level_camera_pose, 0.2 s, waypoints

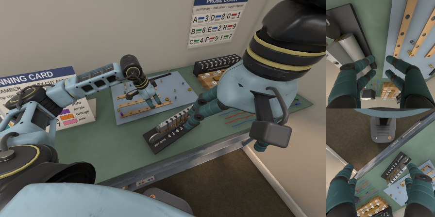R 120 207 122, 0 100 0, -94 0 34, 112, tips 19 -66 131, 19 66 131, -19 66 131, -19 -66 131. L -41 431 397, 32 94 14, -39 0 92, 22, tips 18 19 131, 19 -19 131, -19 -19 131, -19 19 131. Base. Head 20 50. Camera 572, 0 77 64, 100 0 0
R530552281500600500406500534112t500500500i500500500m500500500r500500500 L490608349532594514461500592022t500500500i500500500m500500500r500500500 B500500500 E500500

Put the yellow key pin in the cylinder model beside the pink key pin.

L473612352534594507481500598021i500501500
